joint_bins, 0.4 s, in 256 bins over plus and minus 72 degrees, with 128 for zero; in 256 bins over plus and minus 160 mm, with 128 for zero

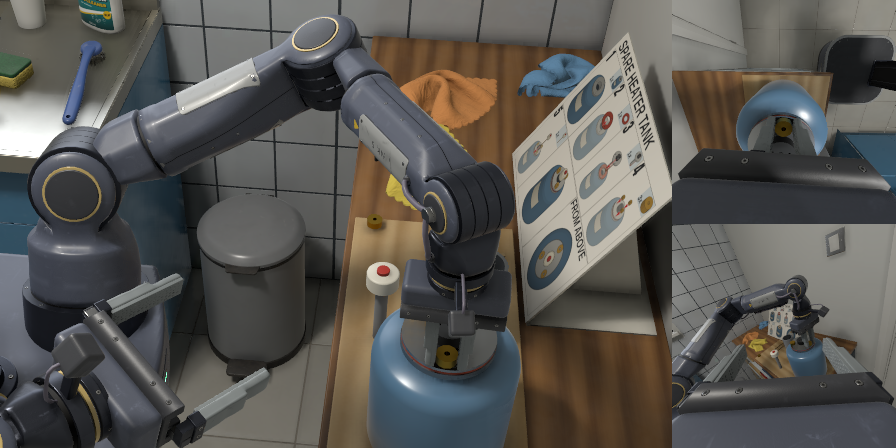R joints 5 -34 -12 143 67 56 81, 300 -138 1173, 63 77 -14, 74 -64 -21, 110. L joints 9 63 66 76 112 -93 -36, 521 31 980, 0 0 -100, -100 8 0, 25. Torso joints 504. Base. Camera 448 -663 1773, -6 75 -66, 100 10 2

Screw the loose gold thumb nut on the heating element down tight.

128 128 128 128 128 128 128 255 130 131 134 129 124 125 57 47 128 128 128 128
